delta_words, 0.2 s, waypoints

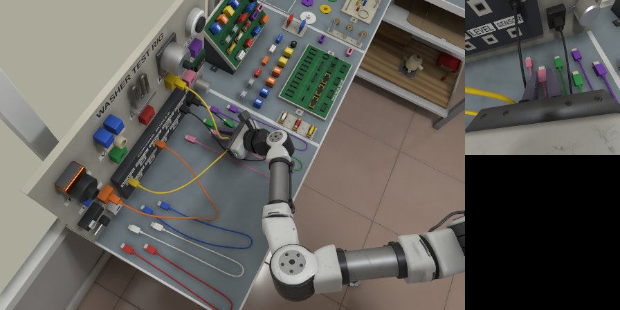R 49 1039 506, -72 57 40, 48 0 88, 16. Camera 1095, 8 92 39, 100 -9 0

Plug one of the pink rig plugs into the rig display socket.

R right 8 up 48 away 1 tipaway 0 close 16
